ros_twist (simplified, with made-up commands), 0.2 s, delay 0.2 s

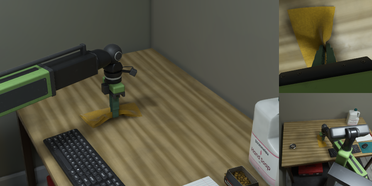R 410 577 17, 0 0 -100, 64 -77 0, 8. Camera 886 -944 948, -21 86 -47, 97 23 -1

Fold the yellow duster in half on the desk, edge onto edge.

twist: {linear: {x: 0.028, y: -0.033, z: -0.001}, angular: {x: 0.00, y: 0.00, z: 0.00}}
gripper: {position: 0.038}
